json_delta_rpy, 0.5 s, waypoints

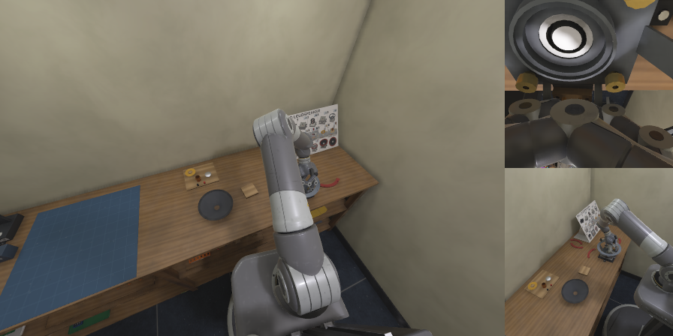R 460 -264 72, -53 -11 -84, 14 -99 4, 9, tips 0 -35 166, 30 -54 61, 0 -2 168, -30 -55 58. Base. Camera 17 140 865, 64 -13 -75, -20 -98 0

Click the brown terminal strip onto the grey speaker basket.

{"arm": {"position": {"x": -1.0, "y": 2.4, "z": -1.1}, "rotation": {"roll": 0.0, "pitch": 0.0, "yaw": 0.1}, "grip": 0.09, "thumb": {"thumb_x": 0.0, "thumb_y": -8.9, "thumb_z": 1.4}, "index": {"index_x": 0.0, "index_y": 1.1, "index_z": -0.3}, "middle": {"middle_x": 0.0, "middle_y": -3.7, "middle_z": -1.9}, "ring": {"ring_x": 0.0, "ring_y": 1.1, "ring_z": -0.3}}}
